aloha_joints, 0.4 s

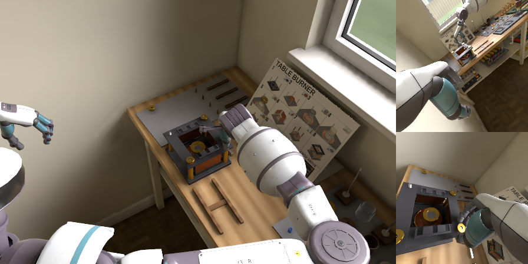R joints 116 78 -95 113 66 -55 37, 695 -419 138, 0 -2 -100, 100 10 0, 28, tips 21 34 153, 34 82 155, 9 82 155. L joints 121 75 -83 137 97 -60 4, 500 178 255, 1 0 -100, -50 86 -1, 58, tips 21 -19 153, 30 -97 154, 6 -97 155. Torso joints 454. Base. Camera -123 -447 1100, 66 10 -75, 15 -99 0
[2.112, 1.302, -1.449, 2.390, 1.696, -1.042, 0.065, 0.49, 0.021, -0.019, 0.153, 0.030, -0.097, 0.154, 0.006, -0.097, 0.155, 2.026, 1.364, -1.655, 1.978, 1.153, -0.961, 0.650, 0.23, 0.021, 0.034, 0.153, 0.034, 0.082, 0.155, 0.009, 0.082, 0.155, 0.454, 0.000, 0.000, 0.000]

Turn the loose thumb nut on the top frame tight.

[2.114, 1.301, -1.448, 2.390, 1.697, -1.044, 0.065, 0.49, 0.022, -0.019, 0.153, 0.030, -0.098, 0.155, 0.006, -0.097, 0.154, 2.017, 1.353, -1.640, 1.809, 1.712, -0.865, -0.270, 0.23, 0.021, 0.034, 0.153, 0.034, 0.082, 0.155, 0.009, 0.081, 0.154, 0.453, 0.000, 0.000, 0.000]
